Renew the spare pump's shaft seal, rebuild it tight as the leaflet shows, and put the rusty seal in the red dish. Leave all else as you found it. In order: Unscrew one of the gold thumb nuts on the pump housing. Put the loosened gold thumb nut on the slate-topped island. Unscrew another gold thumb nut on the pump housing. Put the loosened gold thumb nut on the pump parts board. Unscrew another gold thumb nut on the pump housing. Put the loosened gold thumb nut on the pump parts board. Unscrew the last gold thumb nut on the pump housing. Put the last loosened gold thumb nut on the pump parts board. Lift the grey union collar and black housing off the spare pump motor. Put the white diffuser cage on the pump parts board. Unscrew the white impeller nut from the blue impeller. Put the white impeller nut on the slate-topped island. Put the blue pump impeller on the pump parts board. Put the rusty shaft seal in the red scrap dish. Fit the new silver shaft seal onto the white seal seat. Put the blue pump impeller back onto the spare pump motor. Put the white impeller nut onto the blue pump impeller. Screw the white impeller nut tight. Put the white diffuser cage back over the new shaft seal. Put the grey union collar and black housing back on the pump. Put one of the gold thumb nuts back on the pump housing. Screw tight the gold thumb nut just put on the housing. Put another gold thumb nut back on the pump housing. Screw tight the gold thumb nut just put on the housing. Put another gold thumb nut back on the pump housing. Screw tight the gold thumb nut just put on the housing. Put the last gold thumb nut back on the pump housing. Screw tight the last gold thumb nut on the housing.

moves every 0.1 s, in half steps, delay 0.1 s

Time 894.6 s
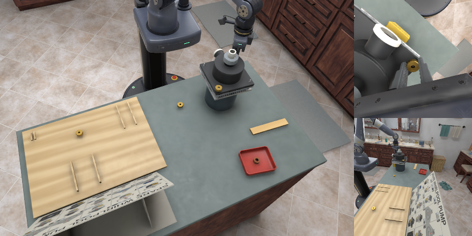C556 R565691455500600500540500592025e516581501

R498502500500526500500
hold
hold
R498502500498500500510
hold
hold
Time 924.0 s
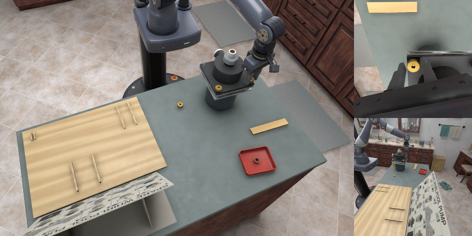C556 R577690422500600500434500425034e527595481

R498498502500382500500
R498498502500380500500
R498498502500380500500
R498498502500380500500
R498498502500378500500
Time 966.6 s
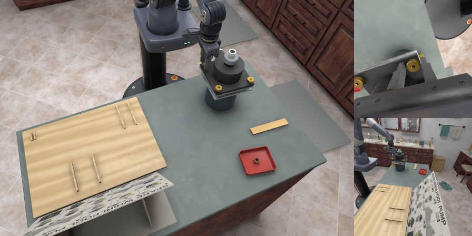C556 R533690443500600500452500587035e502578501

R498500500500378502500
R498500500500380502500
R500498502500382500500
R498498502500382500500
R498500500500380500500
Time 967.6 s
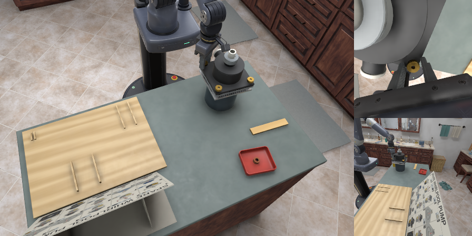C556 R533690443500600500463500407035e502578501

R498500500500380500500
R500500502500382500500
R500498502500380500500
R498498500500378500500
R498500500498378500500
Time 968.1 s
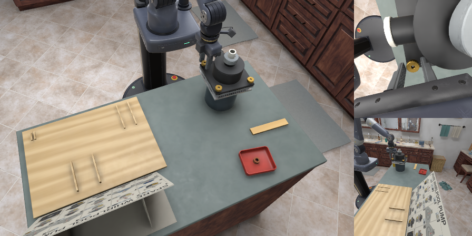C556 R533690443500600500567500426035e502578500

R498500500498380500500
R498498502500382500500
R498498502500388500465
R500500500500428500500
R500500500
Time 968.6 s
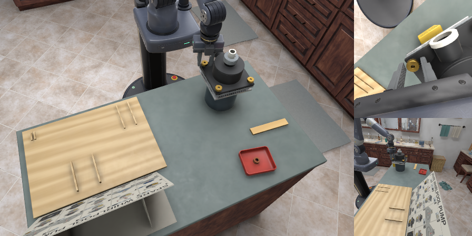C556 R533690443500600500599500516033e502578501

hold
R500500500500508500500
R500500500500550500500
R500502500500596500500
R500504500500616500500
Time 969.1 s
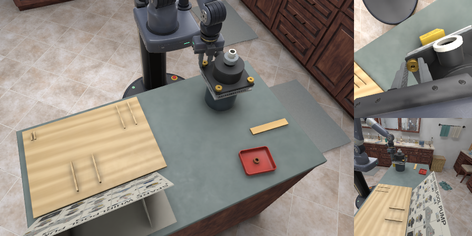C556 R533690443500600500600500502024e502578500

R500504500500620500500
R500504500500620500500
R500504500500622500500
R500504500498624500500
R500504500498620500500
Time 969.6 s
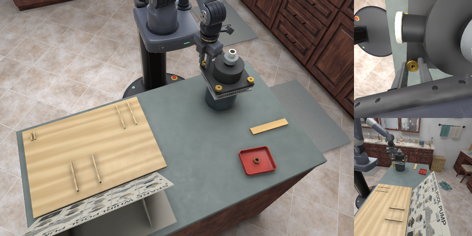C556 R533690443500600500555500417024e502578500

R500504500500622500500
R500504500500622498500
R500504500500620500500
R500504500500622500500
R500504500500620500500
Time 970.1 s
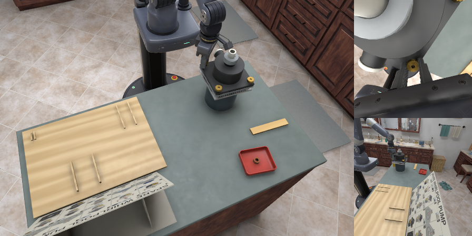C556 R533690443500600500449500414024e502578500

R500504500498622500500
R500504500500622500500
R500504500500622500500
R500504500500622500500
R500504500500620500500
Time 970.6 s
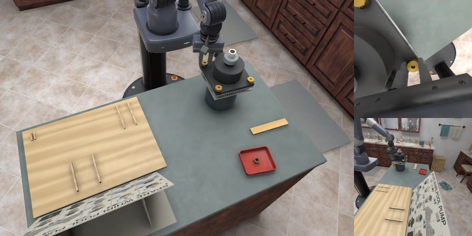C556 R533690443500600500402500520023e502578500

R500504500500620500500
R500504500498620500500
R500504500498622500500
R500504500500622500500
R500504500500624500500
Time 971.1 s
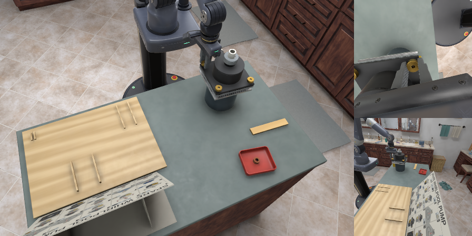C556 R533691443500600500475500597023e502578500

R500504500498620500500
R500504500498622500500
R500502500498612500500
R500502500500572500500
R500502500500528500500
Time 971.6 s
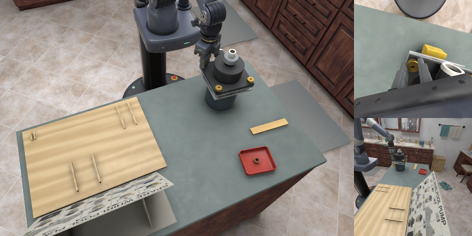C556 R533691443500600500572500570023e502578500

hold
hold
R500502500500500500511
hold
hold
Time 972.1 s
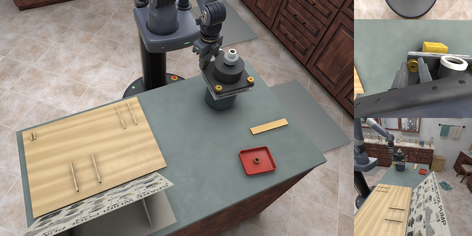C556 R533691443500600500576500565030e502578500

hold
R498500500500492500500
R498500500500452500500
R498498500500408500500
R498496502500388500500
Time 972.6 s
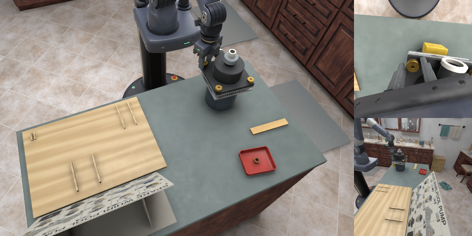C556 R533691443500600500557500582034e502578500

R500496502500384500500
R500498502500384500500
R498500500500384498500
R498500500500386498500
R498500502500384500500
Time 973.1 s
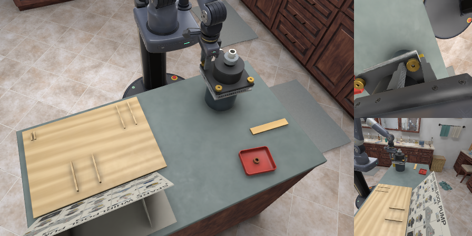C556 R533691443500600500454500589034e502578500

R500498502500384500500
R498498500500382500500
R498500500500386500500
R498500502500386500500
R500500502500384500500
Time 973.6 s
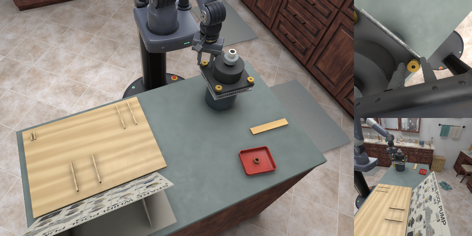C556 R533691443500600500400500501034e502578500

R500498500500384500500
R498498500500384500500
R498500502500384500500
R498500502500384500500
R500500500500394500466
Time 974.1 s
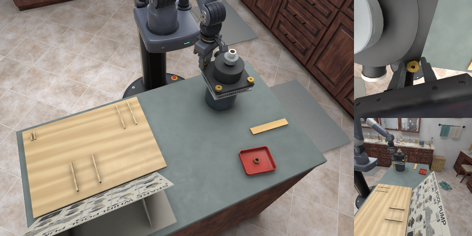C556 R533691443500600500444500417034e502578500

R498498500500434500500
R498498500498474500500
R498498500
R498498500500508500500
R498500500500546500500
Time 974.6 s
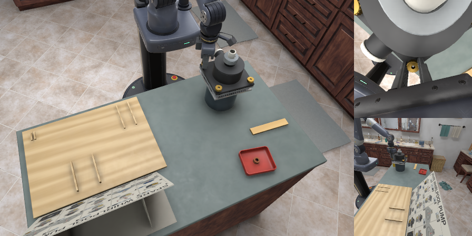C556 R533691443500600500492500400023e502578500

R498500500500586500500
R498502500500604500500
R498502500500606500500
R498502502500606500500
R498502502500606500500
